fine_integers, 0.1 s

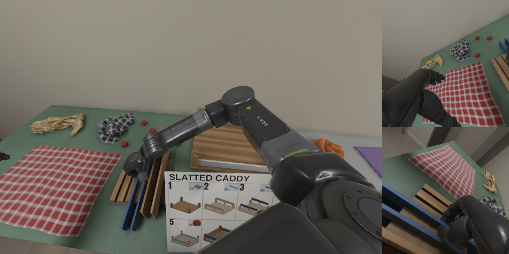R 415 53 52, -1 0 -100, 46 89 0, 3, tips 15 38 124, 20 56 125, 4 56 125, -13 56 122, -28 54 109. L 401 339 313, 0 0 -100, -98 17 0, 96, tips 15 12 123, 21 -106 124, 4 -106 125, -13 -107 122, -28 -104 102. Base. Head -25 45. Camera 66 -32 627, 64 -30 -71, -42 -91 0
41509,5252,5206,-7467,-30448,1,337,1481,3769,12363,2033,5583,12465,405,5627,12488,-1308,5582,12186,-2800,5416,10931,40088,33904,31312,-20158,24048,-34,9600,1506,1198,12309,2108,-10567,12423,400,-10622,12529,-1253,-10688,12155,-2814,-10439,10221,0,0,0,-4377,7840

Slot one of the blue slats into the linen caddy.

41563,5255,5797,-7511,-30438,6,0,1672,5289,11778,1996,4897,12205,428,5181,12305,-1263,5194,12009,-2790,5472,10931,40078,33894,31317,-20149,24034,-15,9600,1506,1197,12309,2108,-10567,12423,400,-10622,12529,-1253,-10688,12155,-2814,-10439,10221,4,-2,0,-4378,7846
